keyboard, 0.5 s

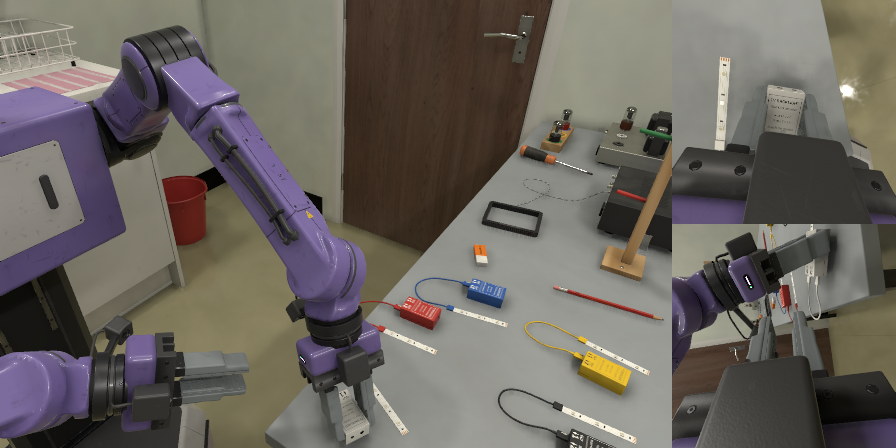R -118 453 368, 91 26 32, -18 95 -27, 20. L 23 532 360, 16 94 -31, -89 -1 -46, 34. Camera 558, 0 54 84, 100 -1 0

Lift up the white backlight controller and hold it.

R> d45 f12 w16 L> a2 r48 s1 k11 e4 j6 x34
